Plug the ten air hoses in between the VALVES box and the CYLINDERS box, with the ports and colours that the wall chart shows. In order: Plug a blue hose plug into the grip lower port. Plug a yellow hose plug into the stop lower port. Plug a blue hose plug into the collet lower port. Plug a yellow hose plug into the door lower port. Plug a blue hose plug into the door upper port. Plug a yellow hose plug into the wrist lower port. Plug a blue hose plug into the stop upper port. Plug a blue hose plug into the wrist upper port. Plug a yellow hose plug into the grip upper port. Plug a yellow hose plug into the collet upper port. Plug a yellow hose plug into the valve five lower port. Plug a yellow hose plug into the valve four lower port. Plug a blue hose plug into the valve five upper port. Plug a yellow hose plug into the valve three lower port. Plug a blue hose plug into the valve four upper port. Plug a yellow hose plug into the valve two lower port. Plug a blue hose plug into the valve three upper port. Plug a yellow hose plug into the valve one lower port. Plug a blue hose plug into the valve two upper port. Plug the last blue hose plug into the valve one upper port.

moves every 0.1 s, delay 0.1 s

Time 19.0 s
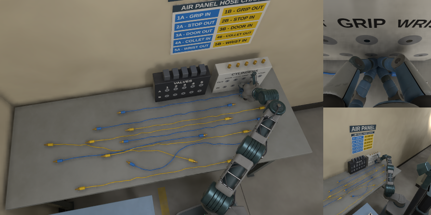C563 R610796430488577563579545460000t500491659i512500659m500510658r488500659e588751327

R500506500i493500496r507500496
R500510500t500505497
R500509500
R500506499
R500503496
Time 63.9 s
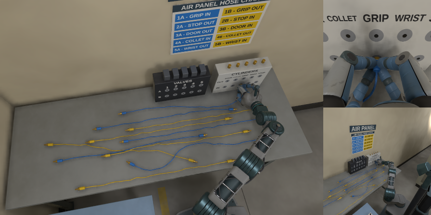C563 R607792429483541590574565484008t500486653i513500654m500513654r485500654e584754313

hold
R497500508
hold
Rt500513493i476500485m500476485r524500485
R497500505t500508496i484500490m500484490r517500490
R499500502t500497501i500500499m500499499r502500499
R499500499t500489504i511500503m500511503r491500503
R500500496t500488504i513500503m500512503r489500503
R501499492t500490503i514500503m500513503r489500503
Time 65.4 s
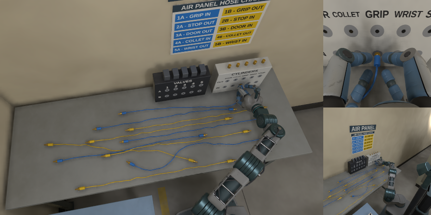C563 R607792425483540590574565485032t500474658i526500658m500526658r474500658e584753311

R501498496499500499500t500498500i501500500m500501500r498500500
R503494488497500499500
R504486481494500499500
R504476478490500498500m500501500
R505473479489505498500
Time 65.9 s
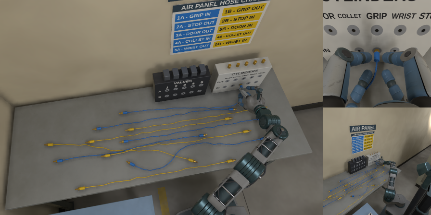C563 R609787418484548586576562479035t500473658i527500658m500527658r472500658e582747307

R506478483492515499500e476481482
R508484487495523500500e466484477
R511488488496528500500e464487479
R516493490496531501500r501500500e466488486
R517496491496532501500e471492497
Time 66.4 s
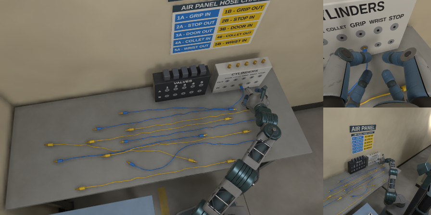C563 R616779411517557580559559445036t500472658i527500658m500527658r472500658e567739298

R517499493495532501500t500503499i496500499m500496499r504500499e475498507
R516501494496532501500t500508497i489500496m500489496r511500496
R516504496496532501500t500503499i495500498m500495498r505500498
R517505496496533501500t500499501i502500501m500501501r499500501
R517508497497533502500i505500502m500505502r495500502
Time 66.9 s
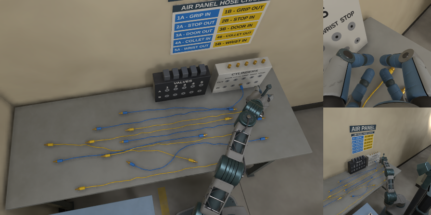C563 R626780407555563555517556419026t500477656i521500656m500521656r479500656e558741307

R516511498497532502500
R515513499497530502500
R512516500498527502500
R509516499499522502500
R505514499499517501500
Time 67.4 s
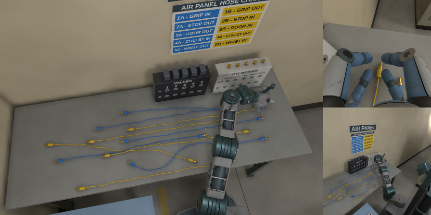C563 R633786405570568521473553419032t500475658i525500657m500525657r475500657e561750333

R502510500499511501500
hold
hold
hold
R501510499499501499500
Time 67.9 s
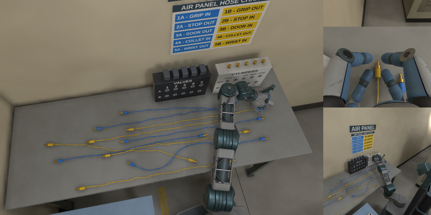C563 R634789405571569514465552422032t500475658i525500657m500525657r475500657e563752339

R501518497
R500522498499501499500
R500519499
R500516500
R500511500t500505500i496500500m500495500r505500500
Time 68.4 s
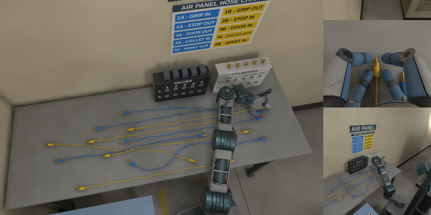C563 R634798404572568512464551422032t500475658i525500657m500525657r475500657e561756338

R500507500
R500504500t500505500i496500500r505500500
R500504500t500506499i496500500m500496500r504500500
R500505500t500505500i496500500m500501500r499500500
Rt500505500i496500500
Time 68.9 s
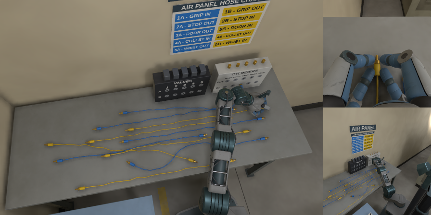C563 R634800404573568512465552422018t500483657i520500657m500520657r480500657e561757338

Rt500504500i496500500
Rt500505500i496500500
Rt500505500i496500500
Rt500505500i495500500
Rt500496500i501500500m500495501r505500501
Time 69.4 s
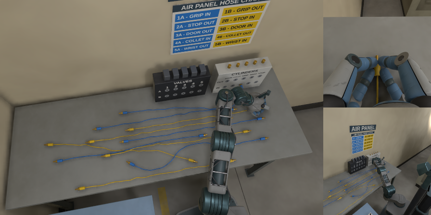C563 R634801404573568512465552422011t500489658i514500657m500520656r480500656e561757338

R500503500i501500500m500494501r506500501
Rm500493501r506500501
Rr507500500
Rm500493499
Rm500492498r508500498
hold
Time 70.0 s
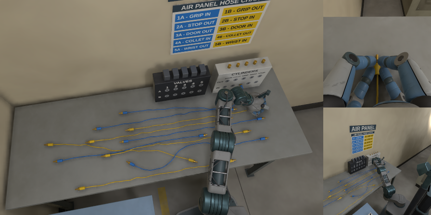C563 R633800404573568512465552422015t500484658i515500657m500519660r482500660e560757338

Rm500491497r508500497
Rm500491496r509500496
Rm500490495
Rr510500495
Rm500489495r510500495
Rm500489494r511500494
Rm500488494
Rr512500494
Rm500487494r512500494
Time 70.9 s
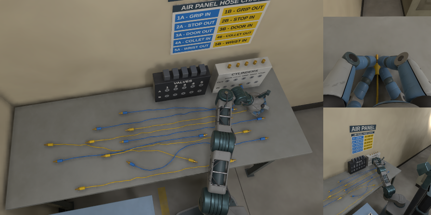C563 R634800404573568512465552422015t500484658i515500657m500518659r482500659e561757338

Rm500487493r513500493
R502503501
R502501501m500486493r514500493
R501497500
R501493500m500485493r515500493
